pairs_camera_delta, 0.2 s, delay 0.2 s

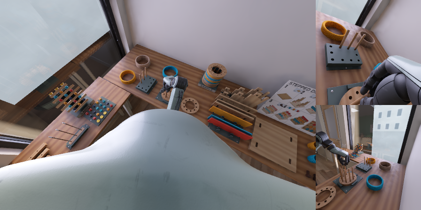R 72 -123 879, 0 44 90, -25 -87 42, 4, tips 19 43 149, 31 66 150, 8 66 150, -13 48 77. Base. Head 5 64. Camera 1712, 0 -44 -90

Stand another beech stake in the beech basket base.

position x=+0 y=+0 z=+0 grip=+6 thumb thumb_x=+0 thumb_y=-4 thumb_z=+0 index index_x=+0 index_y=+5 index_z=+0 middle middle_x=+0 middle_y=+5 middle_z=+0 ring ring_x=+0 ring_y=+0 ring_z=+0 | base forward=+0 left=+0 turn_left=+0.0
